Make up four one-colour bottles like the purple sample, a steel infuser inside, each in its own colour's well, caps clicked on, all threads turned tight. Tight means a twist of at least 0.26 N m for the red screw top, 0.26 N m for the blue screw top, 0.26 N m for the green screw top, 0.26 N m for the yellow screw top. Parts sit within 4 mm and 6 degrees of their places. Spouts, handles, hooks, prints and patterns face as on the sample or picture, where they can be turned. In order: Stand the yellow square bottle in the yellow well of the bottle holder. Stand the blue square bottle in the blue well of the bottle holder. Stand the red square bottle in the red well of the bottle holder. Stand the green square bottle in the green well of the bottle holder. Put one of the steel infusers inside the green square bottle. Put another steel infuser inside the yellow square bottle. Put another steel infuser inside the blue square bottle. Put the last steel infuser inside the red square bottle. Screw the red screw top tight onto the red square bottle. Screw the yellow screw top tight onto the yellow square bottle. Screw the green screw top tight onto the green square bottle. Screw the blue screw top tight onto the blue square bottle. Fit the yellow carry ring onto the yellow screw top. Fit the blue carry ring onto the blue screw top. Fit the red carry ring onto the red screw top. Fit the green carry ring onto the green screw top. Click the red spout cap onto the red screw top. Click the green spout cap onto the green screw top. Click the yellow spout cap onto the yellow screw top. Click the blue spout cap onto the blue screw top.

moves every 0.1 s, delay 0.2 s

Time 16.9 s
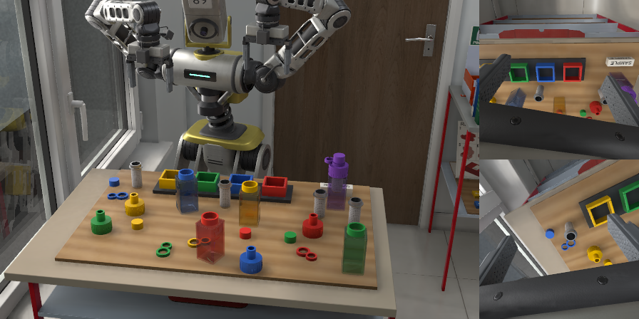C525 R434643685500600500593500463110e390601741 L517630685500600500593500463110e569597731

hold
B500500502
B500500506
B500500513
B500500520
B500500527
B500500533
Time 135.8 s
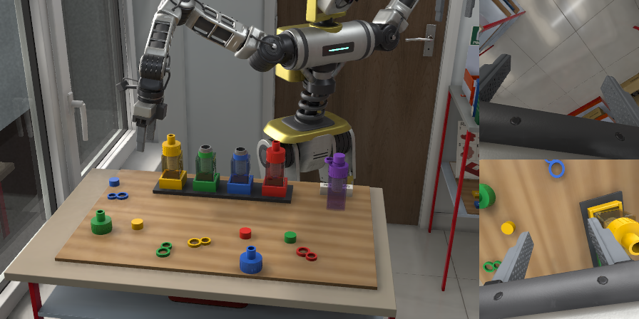C525 R433667632483599502511500599067e452588698 L657600723500600500587500549110e654567791

R469520454495453509500
R470521454494454508500
R473521458493458507500
R477521462493462506500
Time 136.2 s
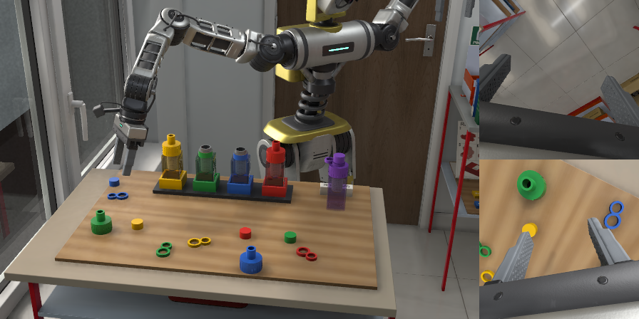C525 R420675612475595483445500583067e449601688 L657600723500600500587500549110e654567791

R484522472495472504500
R491524484497485503500
R496517493498494502500
R498507498
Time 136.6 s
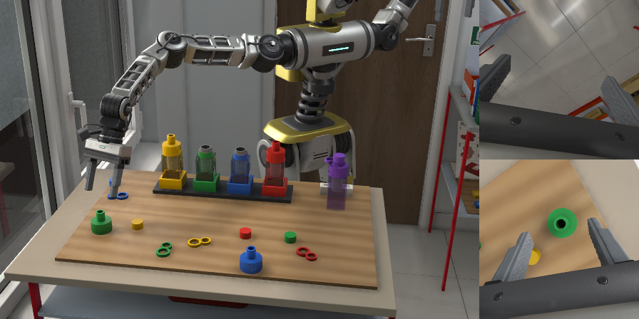C525 R411684597483592464410500543067e449614680 L657600723500600500587500549110e654567791

R499501500
hold
hold
R500507500
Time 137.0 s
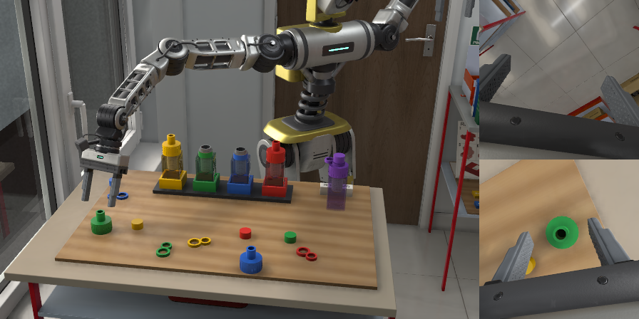C525 R410689595484591461407500538067e450617678 L657600723500600500587500549110e654567791

R501516500500499499500
R501525500
R501531500
R500529500
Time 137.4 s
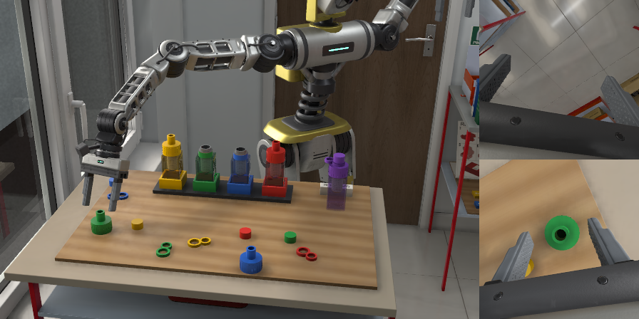C525 R410692595484591461407500537067e450618677 L657600723500600500587500549110e654567791

R500522500
R500513500
hold
hold
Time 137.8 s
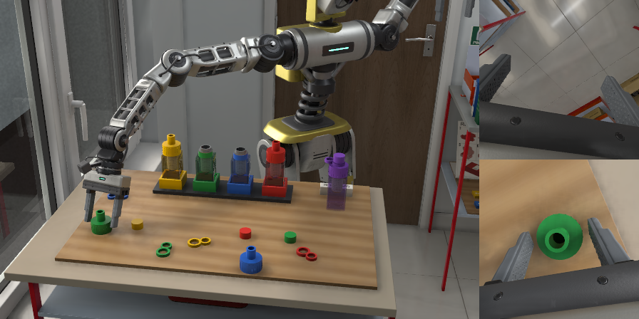C525 R410704595485591461407500537067e452624673 L657600723500600500587500549110e654567791

R500499500500500500477
hold
R500500500
hold
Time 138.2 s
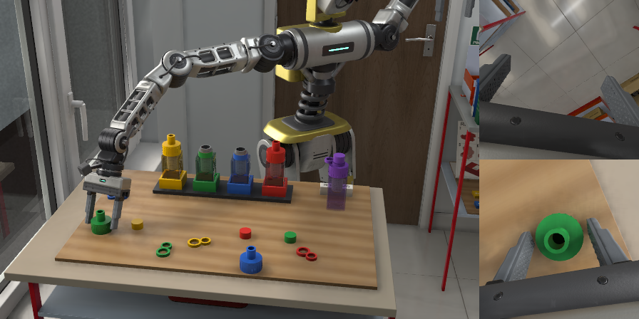C525 R410705595485591461407500537051e452624672 L657600723500600500587500549110e654567791

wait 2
R500488500
R503475502500497501500
R511465508500488501500
R522462515500478500500e488472533
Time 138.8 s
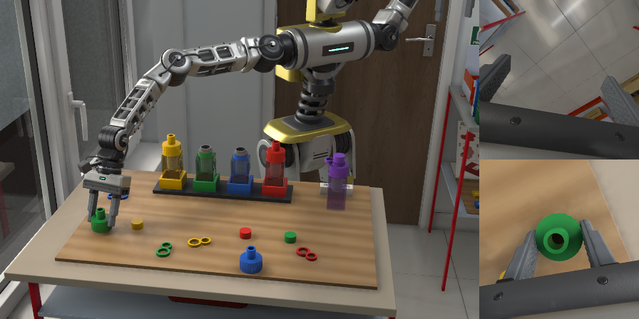C525 R410702595485591461407500537050e452623673 L657600723500600500587500549110e654567791

R531468522500467499500e489476539
R539477528500459499500e490484538
R542482531500455499500e493489536
R543483532500455499500e495494533
